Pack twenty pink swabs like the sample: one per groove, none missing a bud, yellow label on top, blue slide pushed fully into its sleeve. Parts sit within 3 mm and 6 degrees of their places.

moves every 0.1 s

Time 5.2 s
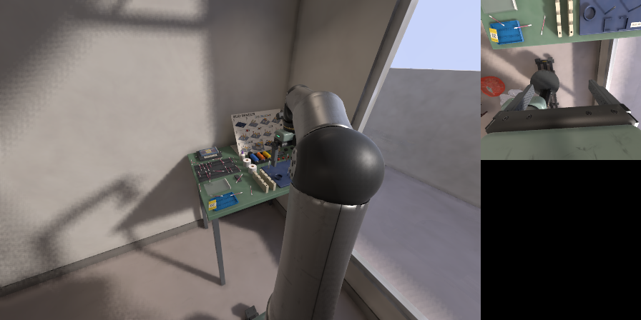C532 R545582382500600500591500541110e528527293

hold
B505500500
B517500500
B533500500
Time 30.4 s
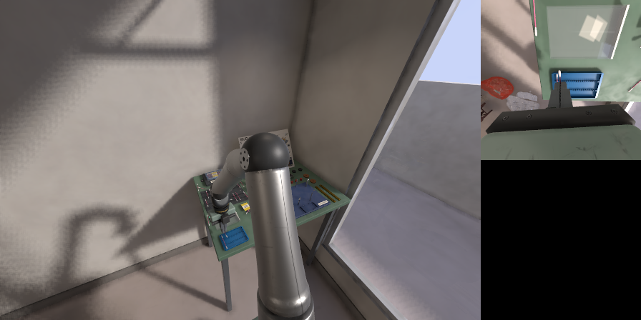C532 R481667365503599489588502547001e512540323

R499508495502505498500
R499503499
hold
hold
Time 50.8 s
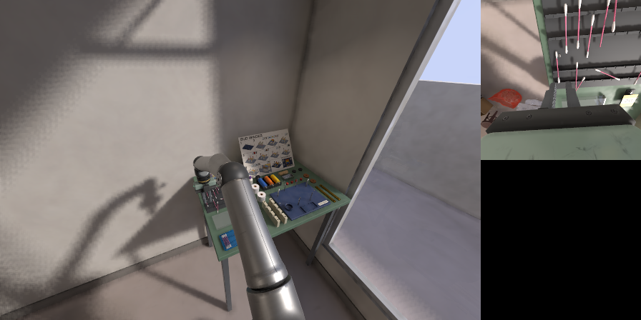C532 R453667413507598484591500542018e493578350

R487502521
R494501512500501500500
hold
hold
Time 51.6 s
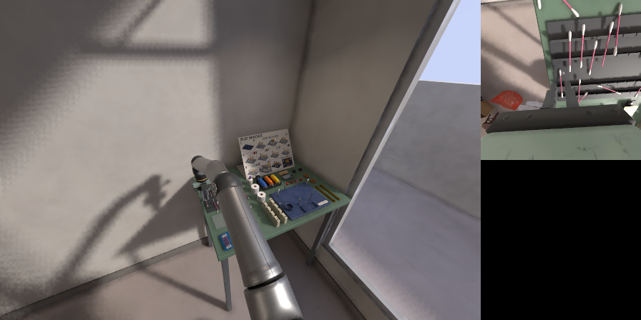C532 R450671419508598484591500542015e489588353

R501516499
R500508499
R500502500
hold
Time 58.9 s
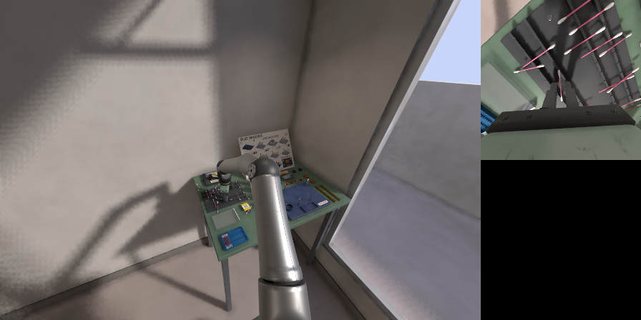C532 R479674423500600500506500600015e518574354

hold
hold
hold
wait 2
R500491498500501500500
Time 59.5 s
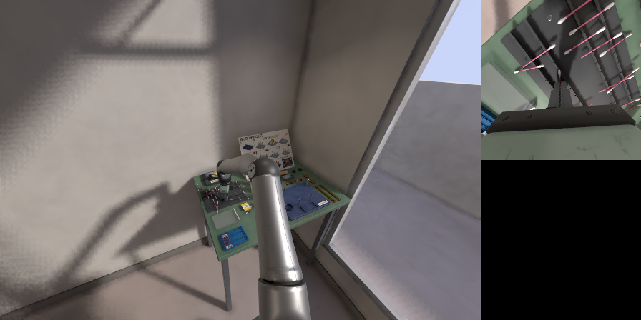C532 R479674423500600500506500600001e518574354

R501483493500504500500
R503483480500512500500
R505489466500520500500
R506494457500524500500
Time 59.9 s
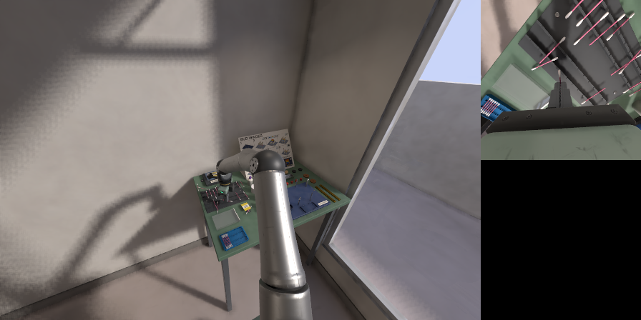C532 R480668412500600500528500596001e519564347

R507498452500526500500
R507500451500526500500
R507500451499526500500
R506501451499527500500
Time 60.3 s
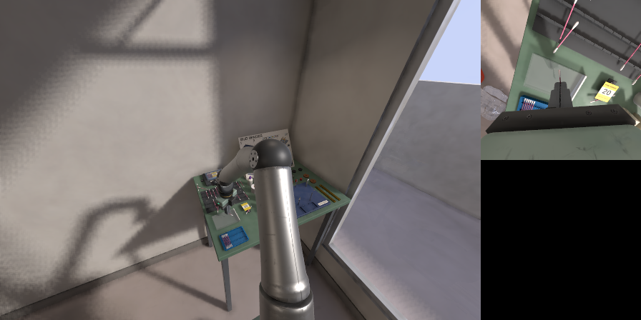C532 R483668391500600500563500577001e518549335

R506502452500526500500
R506502454500525500500
R506503459499523500500
R505503467499517500500
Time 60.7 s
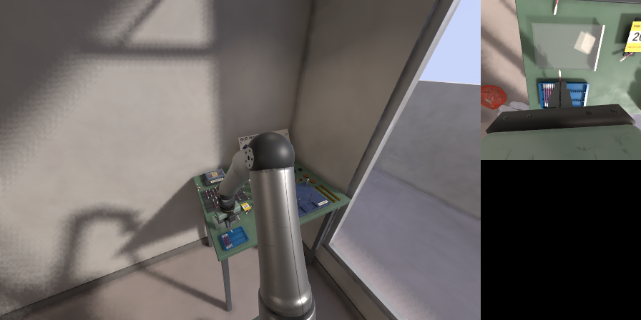C532 R486669372500600500587500550001e515540323

R503503476499511500500
R502501488
R501500497500501500500
R500500500
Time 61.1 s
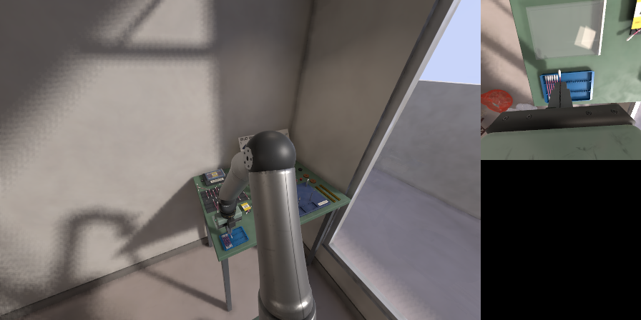C532 R487669367500600500590500544001e514538320

hold
R500501499
R502505493
R504511487
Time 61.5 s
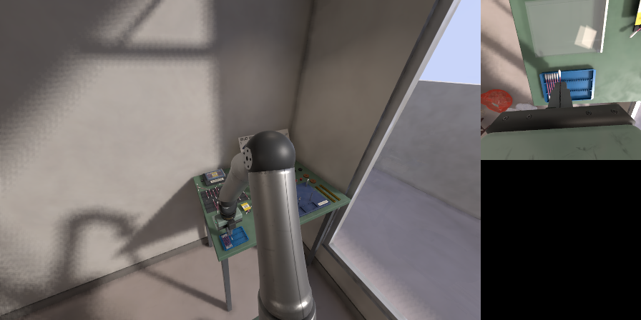C532 R487671365500600500590500544001e514538320

R503514489
R502513494
R501509498
R500505499500500500510
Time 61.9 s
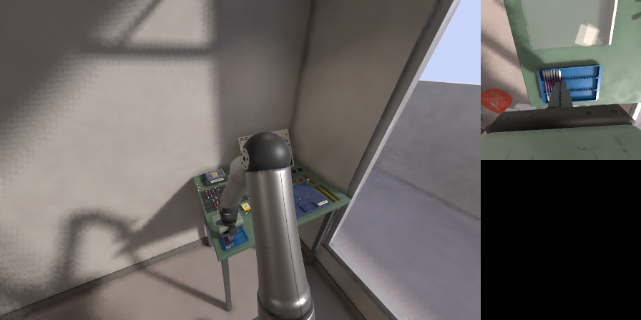C532 R488676362500600500590500544001e513540322

R500501500500500500508
R500500500
hold
hold
hold
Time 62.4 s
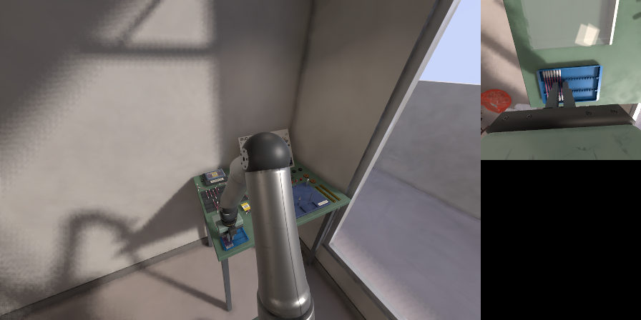C532 R488676362500600500590500544007e512540322

R501490503
R502481508499500500511
R506482522
R511487537499499499500
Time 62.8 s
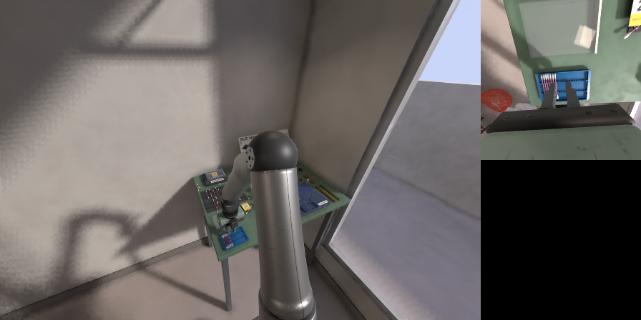C532 R490670369500600499590500544018e515538321

R513491546
R514494549499499499500e513516524
R514496550499498499500e512519526
R515497551499498500500
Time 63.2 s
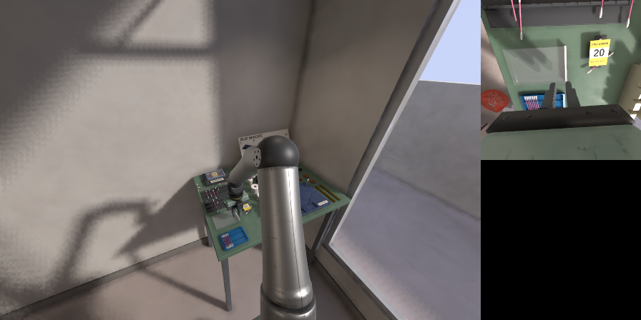C532 R496667391501600497589500546018e520545330

R514497550499499500500
R515496551499499499500
R514496551
R514497550500499499500
